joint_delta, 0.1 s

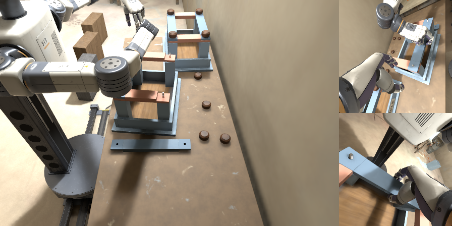R joints 92 8 -94 86 128 -90 -96, 392 54 192, 1 1 -100, -99 13 -1, 48, tips 15 16 124, 24 78 126, 6 78 125, -10 43 56, -22 42 51. L joints 57 75 -31 126 100 -80 -1, 419 260 310, 0 0 -100, -65 76 0, 63, tips 15 -8 124, 24 -86 126, 6 -86 126, -10 -40 66, -21 -39 60. Torso joints 617. Camera 560 -798 821, 2 68 -73, 100 -3 -1

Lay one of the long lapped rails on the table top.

R500500499500498501500511t500492500i500508500m500508500r500499502l501499501 L500500500500500500500501t500500500i500500500m500500500r500500500l499500500
